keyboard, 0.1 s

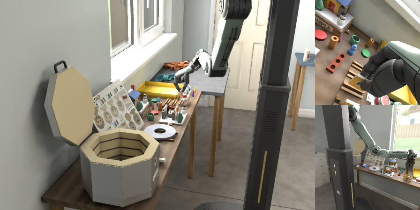R 164 737 2086, 0 100 0, -94 0 33, 2, tips 19 45 148, 31 66 150, 9 67 149, -13 49 72. Base. Camera 846, 0 38 93, 100 -1 0

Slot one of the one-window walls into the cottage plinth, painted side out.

> a4 r6 s11 e3 x2 ring 0 0 -2
